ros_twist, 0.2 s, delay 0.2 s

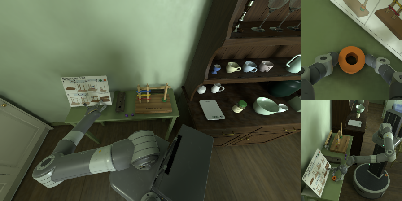R 738 -131 804, 69 -23 -69, -27 -96 5, 46, tips 0 -36 176, 30 122 160, 0 34 178, -30 124 157. Base. Head -62 52. Camera -25 90 1686, 29 -54 -79, -88 -47 0

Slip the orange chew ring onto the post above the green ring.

twist: {linear: {x: 0.000, y: 0.001, z: 0.070}, angular: {x: 0.00, y: 0.00, z: 0.00}}
gripper: {position: 0.028}
thumb: {thumb_x: 0.000, thumb_y: 0.020, thumb_z: -0.006}
index: {index_x: 0.000, index_y: -0.027, index_z: 0.016}
middle: {middle_x: 0.000, middle_y: -0.013, middle_z: -0.007}
ring: {ring_x: 0.000, ring_y: -0.027, ring_z: 0.020}
cmd_vel: {linear: {x: 0.000, y: 0.000}, angular: {z: 0.00}}
head: {pan: 0.00, tilt: 0.00}
